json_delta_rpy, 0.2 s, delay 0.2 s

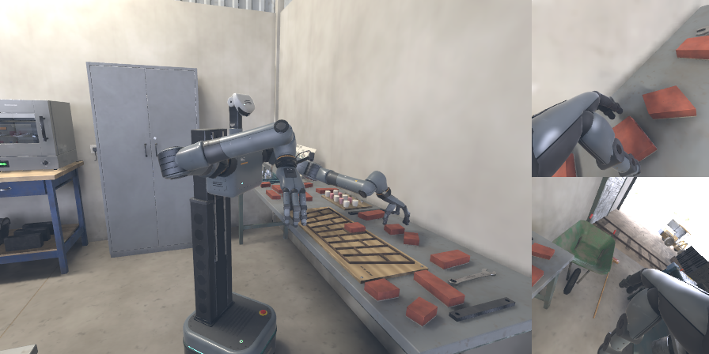R 519 -400 252, -1 0 -100, 57 -82 0, 96, tips 17 -13 122, 29 106 123, 6 107 125, -18 107 121. L 775 234 54, 1 -1 -100, -84 -54 0, 84, tips 17 3 123, 28 -97 125, 6 -98 125, -13 -40 66. Base. Camera 792 -1107 530, -45 86 -22, 89 47 1

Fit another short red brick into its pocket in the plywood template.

{"left": {"position": {"x": 0.1, "y": -0.3, "z": -4.7}, "rotation": {"roll": -0.1, "pitch": 0.2, "yaw": -0.1}, "grip": 0.68, "thumb": {"thumb_x": 0.0, "thumb_y": -3.6, "thumb_z": 0.3}, "index": {"index_x": -0.3, "index_y": 1.0, "index_z": 0.3}, "middle": {"middle_x": 0.0, "middle_y": 1.6, "middle_z": 0.0}}}
